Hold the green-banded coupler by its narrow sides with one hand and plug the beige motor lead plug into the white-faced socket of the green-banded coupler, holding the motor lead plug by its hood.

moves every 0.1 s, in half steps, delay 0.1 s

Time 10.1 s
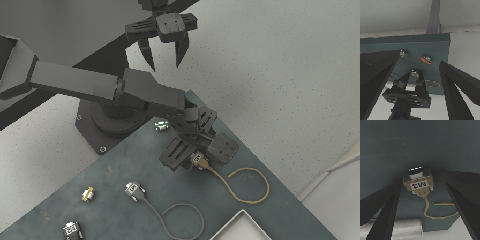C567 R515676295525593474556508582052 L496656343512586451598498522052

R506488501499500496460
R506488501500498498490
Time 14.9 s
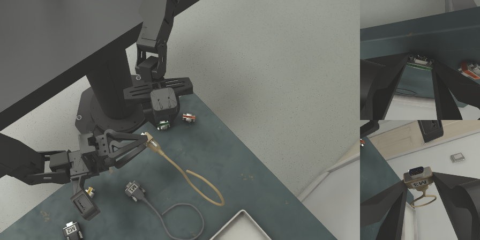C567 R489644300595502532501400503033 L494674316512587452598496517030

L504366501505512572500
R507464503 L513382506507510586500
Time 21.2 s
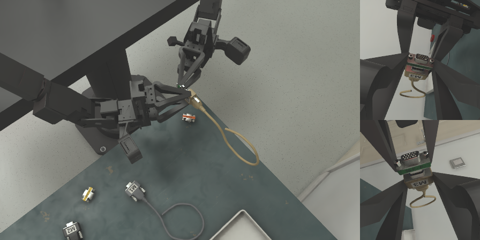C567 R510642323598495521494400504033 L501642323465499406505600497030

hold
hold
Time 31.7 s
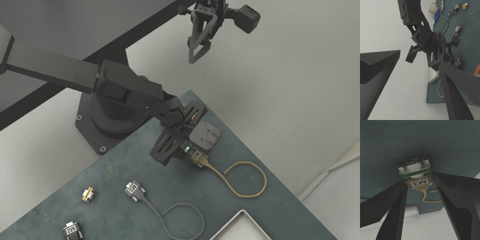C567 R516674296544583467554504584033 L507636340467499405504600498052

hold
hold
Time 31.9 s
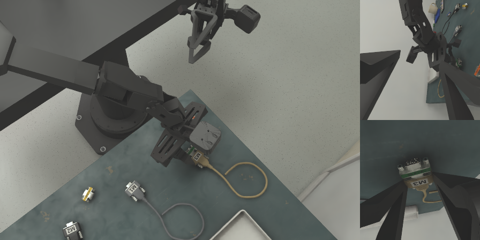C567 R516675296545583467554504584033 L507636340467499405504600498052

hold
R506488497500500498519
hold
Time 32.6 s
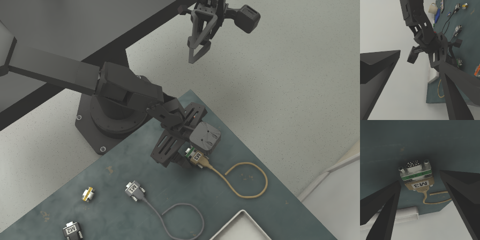C567 R516676296544584467554505584052 L507636340467499405504600498052

R500398502499502492500
R493366505
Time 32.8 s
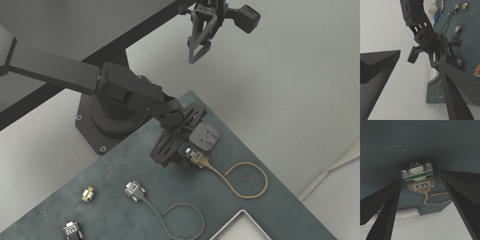C567 R515675296543584467554506584052 L507636340467499405504600498052

R483346511
R471354512
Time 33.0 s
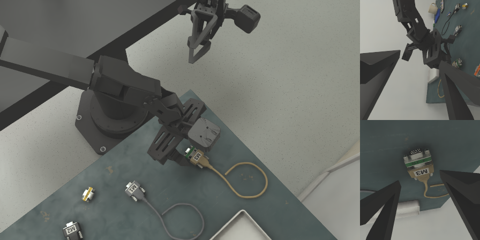C567 R513664296544583466555505584052 L507636340467499405504600498052

R465372511
R467392507
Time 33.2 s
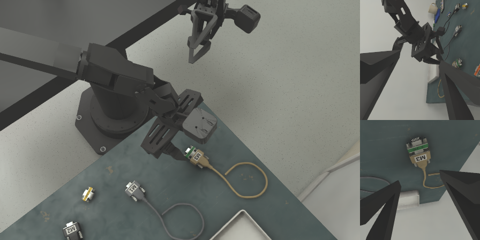C567 R510658297544583466555505584052 L507636340467499405504600498052

R474410504
hold
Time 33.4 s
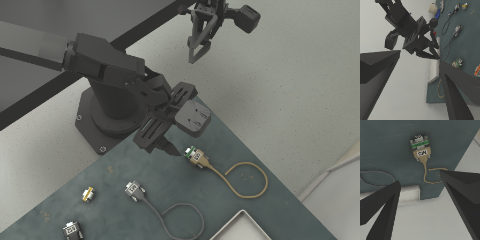C567 R508654297544583467555505584052 L507636340467499405504600498052

R494446503499498494500
R500454502
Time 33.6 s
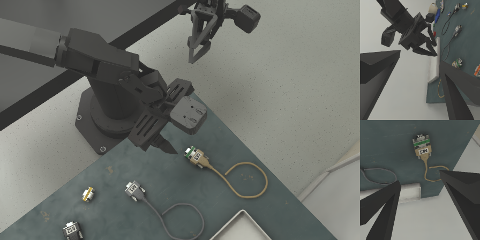C567 R507653297544583467554505584052 L507636340467499405504600498052

hold
hold
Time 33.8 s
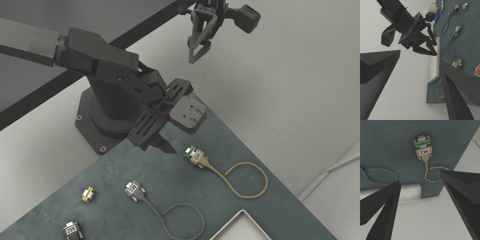C567 R506653298543584467554505584052 L507636340467499405504600498052

hold
hold
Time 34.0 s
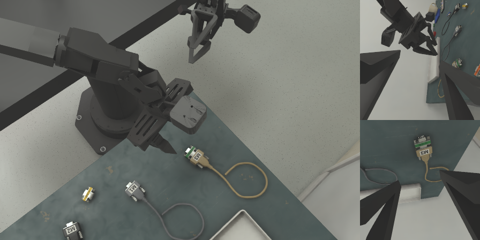C567 R506653298543584467554505584052 L507636340467499405504600498052

hold
hold
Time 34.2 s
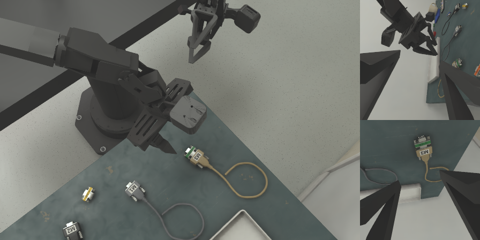C567 R506653298543584467554505584052 L507636340467499405504600498052

hold
hold
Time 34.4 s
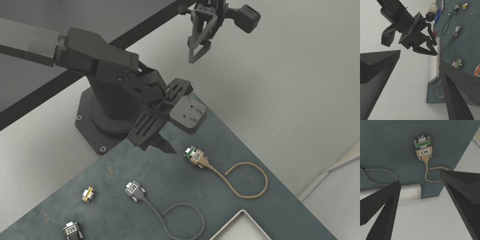C567 R506653298543584467554505584052 L507636340467499405504600498052

hold
hold
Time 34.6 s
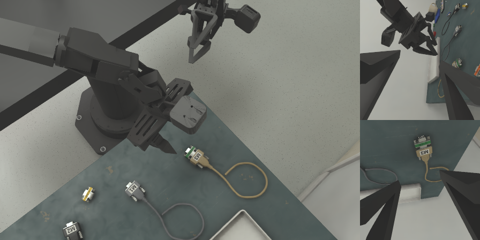C567 R506653298543584467554505584052 L507636340467499405504600498052

done
